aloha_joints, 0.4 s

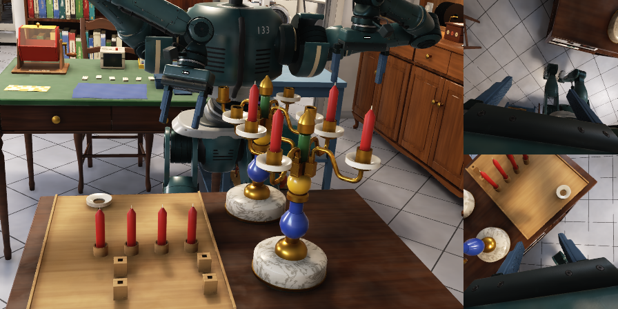R joints 136 37 -122 137 -88 77 122, 361 -177 168, 37 -22 -90, -50 -87 0, 69. L joints 136 77 -99 135 -56 107 -117, 260 282 253, 0 0 -100, 0 -100 0, 110. Torso joints 321. Base. Camera 1520 -290 543, -91 19 -36, 18 98 7
[2.379, 1.337, -1.723, 2.351, -0.975, 1.876, -2.047, 1.00, 2.378, 0.649, -2.134, 2.395, -1.542, 1.350, 2.123, 0.63, 0.321, 0.000, 0.000, 0.000]

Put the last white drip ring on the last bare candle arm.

[2.380, 1.336, -1.722, 2.350, -0.974, 1.878, -2.046, 1.00, 2.171, 0.942, -2.186, 2.320, -1.800, 1.455, 2.051, 0.63, 0.320, 0.000, 0.000, 0.000]
